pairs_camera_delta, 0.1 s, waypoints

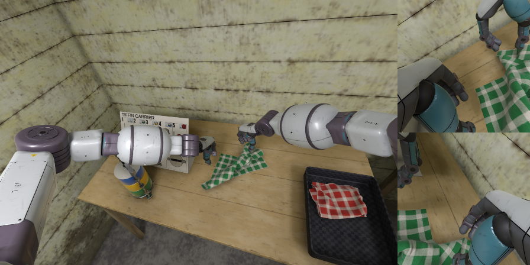R 250 61 983, 14 71 69, -42 -59 69, 40, tips 22 28 153, 30 88 154, 6 89 154. L 60 122 957, 21 69 69, -27 72 -64, 42, tips 21 -27 153, 30 -89 155, 6 -89 154. Base. Camera 858, -15 -70 -70

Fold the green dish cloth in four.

R: position x=+47 y=-30 z=+41 rotation rx=-0.4 ry=-6.7 rz=-7.1 grip=+2 thumb thumb_x=+0 thumb_y=-2 thumb_z=+1 index index_x=+0 index_y=+2 index_z=+1 middle middle_x=+0 middle_y=+0 middle_z=+0 | L: position x=+48 y=-16 z=+41 rotation rx=+1.8 ry=+3.2 rz=+7.3 grip=-1 thumb thumb_x=+0 thumb_y=+0 thumb_z=+0 index index_x=+0 index_y=+0 index_z=+0 middle middle_x=+0 middle_y=+0 middle_z=+0 | base forward=+0 left=+0 turn_left=-0.1
